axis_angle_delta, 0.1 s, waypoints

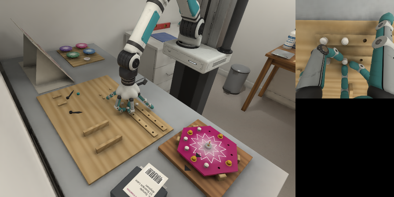R 590 114 819, 0 0 -100, 80 60 0, 24, tips 0 -20 132, 111 -36 131, 12 17 133, -12 16 133, -113 -36 129. Base. Camera 975 635 1378, -56 -57 -60, -75 65 8

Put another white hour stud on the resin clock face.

position: 0.0 0.0 0.0; rotation: -0.11 -0.17 0.98 0.8; gripper: 2.2; thumb: 0.0 0.2 0.0; index: 0.3 -0.1 -0.4; middle: -0.1 -0.2 0.0; ring: 0.1 -0.2 0.0; little: 0.0 0.0 0.0
base: 0.0 0.0 0.0
